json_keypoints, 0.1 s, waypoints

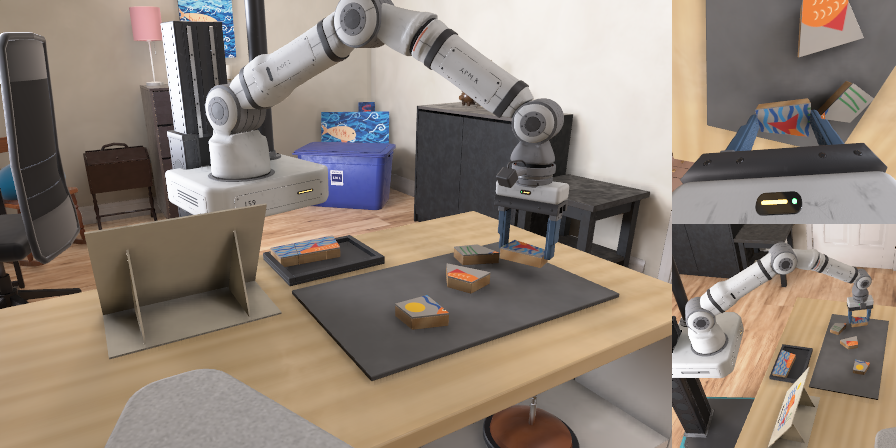R 718 217 841, 1 0 -100, -99 -15 -1, 72. Base. Camera 1161 -562 1179, -75 58 -33, 62 78 -3
{"arm": {"points": [716.4, 216.3, 961.1, 763.4, 223.5, 841.6, 672.1, 209.7, 840.6]}, "base": [0.0, 0.0, 0.000]}

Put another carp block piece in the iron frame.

{"arm": {"points": [683.3, 198.2, 977.8, 723.8, 218.0, 858.1, 643.9, 179.0, 857.6]}}
